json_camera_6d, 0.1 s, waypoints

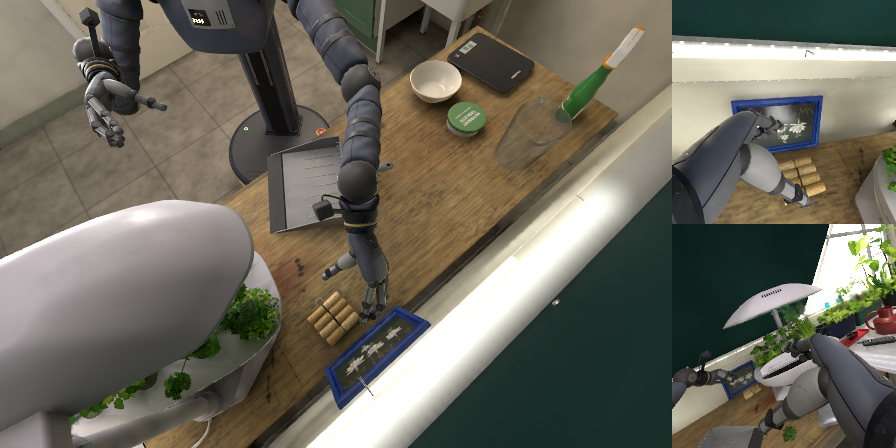R -397 -214 606, 86 50 10, -32 68 -66, 96, tips 15 -12 123, 21 106 124, 4 106 125, -13 107 122, -28 104 102. L 19 139 580, -42 73 54, -68 -65 35, 96, tips 15 9 124, 21 -103 125, 4 -103 125, -13 -103 122, -27 -101 104. Camera 1470, -6 -37 -93
{"right": {"position": [-0.397, -0.214, 0.606], "rotation": [0.404, -0.538, -0.740, -0.315, 0.678, -0.664], "gripper": 0.096, "thumb": [0.015, -0.012, 0.123], "index": [0.021, 0.106, 0.124], "middle": [0.004, 0.106, 0.125], "ring": [-0.013, 0.107, 0.122], "little": [-0.028, 0.104, 0.102]}, "left": {"position": [0.019, 0.139, 0.580], "rotation": [-0.601, 0.217, -0.769, -0.679, -0.645, 0.349], "gripper": 0.096, "thumb": [0.015, 0.009, 0.124], "index": [0.021, -0.103, 0.125], "middle": [0.004, -0.103, 0.125], "ring": [-0.013, -0.103, 0.122], "little": [-0.027, -0.101, 0.104]}}

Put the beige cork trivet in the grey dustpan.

{"right": {"position": [-0.398, -0.214, 0.606], "rotation": [0.404, -0.538, -0.740, -0.315, 0.678, -0.664], "gripper": 0.096, "thumb": [0.015, -0.012, 0.123], "index": [0.021, 0.106, 0.124], "middle": [0.004, 0.106, 0.125], "ring": [-0.013, 0.107, 0.122], "little": [-0.028, 0.104, 0.102]}, "left": {"position": [0.014, 0.157, 0.611], "rotation": [-0.710, 0.330, -0.622, -0.646, -0.657, 0.389], "gripper": 0.096, "thumb": [0.015, 0.010, 0.124], "index": [0.021, -0.103, 0.125], "middle": [0.004, -0.103, 0.125], "ring": [-0.013, -0.104, 0.122], "little": [-0.028, -0.103, 0.104]}}
